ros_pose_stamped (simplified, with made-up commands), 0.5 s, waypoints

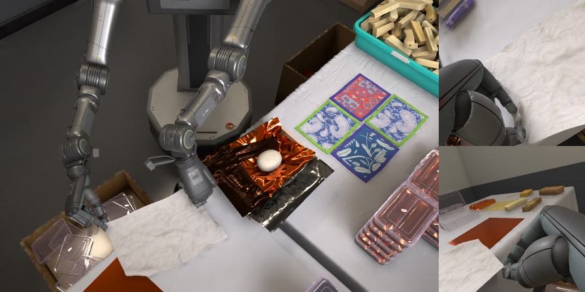R 921 -256 771, 49 64 -59, 87 -43 25, 0, tips 15 47 149, 20 60 149, 7 54 74, -12 51 67, -26 50 60. L 830 2 777, -20 -9 -98, -80 -57 22, 10, tips 18 -36 148, 18 -76 149, 8 -52 88, -12 -48 78, -25 -46 71. Camera 1337 61 1842, -55 2 -84, 1 100 2
right_pose: {position: {x: 0.9208, y: -0.2559, z: 0.7713}, orientation: {x: -0.727, y: -0.515, z: -0.433, w: 0.134}}
right_gripper: {position: 0.0000}
right_thumb: {thumb_x: 0.0147, thumb_y: 0.0474, thumb_z: 0.1488}
right_index: {index_x: 0.0199, index_y: 0.0602, index_z: 0.1492}
right_middle: {middle_x: 0.0074, middle_y: 0.0540, middle_z: 0.0742}
right_ring: {ring_x: -0.0119, ring_y: 0.0514, ring_z: 0.0665}
right_little: {little_x: -0.0261, little_y: 0.0495, little_z: 0.0603}
left_pose: {position: {x: 0.8297, y: 0.0017, z: 0.7770}, orientation: {x: 0.882, y: -0.458, z: -0.067, w: 0.088}}
left_gripper: {position: 0.0104}
left_thumb: {thumb_x: 0.0180, thumb_y: -0.0355, thumb_z: 0.1479}
left_index: {index_x: 0.0184, index_y: -0.0756, index_z: 0.1492}
left_middle: {middle_x: 0.0077, middle_y: -0.0518, middle_z: 0.0878}
left_ring: {ring_x: -0.0117, ring_y: -0.0481, ring_z: 0.0783}
left_little: {little_x: -0.0252, little_y: -0.0463, little_z: 0.0709}

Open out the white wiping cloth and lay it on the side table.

right_pose: {position: {x: 0.9203, y: -0.2558, z: 0.7712}, orientation: {x: -0.727, y: -0.514, z: -0.435, w: 0.135}}
right_thumb: {thumb_x: 0.0196, thumb_y: 0.0657, thumb_z: 0.1428}
right_index: {index_x: 0.0225, index_y: 0.0451, index_z: 0.1435}
right_middle: {middle_x: 0.0074, middle_y: 0.0541, middle_z: 0.0741}
right_ring: {ring_x: -0.0124, ring_y: 0.0510, ring_z: 0.0670}
right_little: {little_x: -0.0253, little_y: 0.0486, little_z: 0.0611}
left_pose: {position: {x: 0.8281, y: 0.0035, z: 0.7772}, orientation: {x: 0.883, y: -0.456, z: -0.065, w: 0.085}}
left_gripper: {position: 0.0113}
left_thumb: {thumb_x: 0.0179, thumb_y: -0.0354, thumb_z: 0.1479}
left_index: {index_x: 0.0181, index_y: -0.0764, index_z: 0.1489}
left_middle: {middle_x: 0.0069, middle_y: -0.0518, middle_z: 0.0874}
left_ring: {ring_x: -0.0118, ring_y: -0.0482, ring_z: 0.0781}
left_little: {little_x: -0.0255, little_y: -0.0463, little_z: 0.0710}
